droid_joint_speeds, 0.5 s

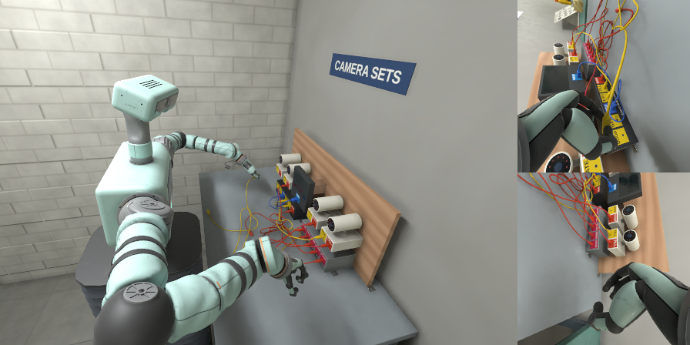R joints 78 108 -88 135 59 -43 33, 421 -360 193, 31 -38 -87, 77 64 0, 11, tips 14 22 91, 15 56 92, 5 36 62. L joints 15 77 -20 111 83 -39 -42, 493 362 122, 60 24 -77, -36 93 0, 3, tips 15 -28 91, 15 -48 92, 5 -38 53. Torso joints 297. Base. Camera 174 -728 779, 25 84 -48, 96 -26 5

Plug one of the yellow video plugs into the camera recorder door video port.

[0.00, 0.00, 0.00, 0.00, 0.00, 0.00, 0.00, 0.86, 0.000, 0.000, 0.000, 0.000, 0.000, 0.000, 0.000, 0.000, 0.000, 0.50, -0.57, -0.17, -1.06, 1.12, -0.61, -1.55, 1.00, -0.001, 0.009, 0.006, -0.003, -0.007, 0.005, 0.000, 0.000, 0.000, 0.000, 0.000, 0.000, 0.000]
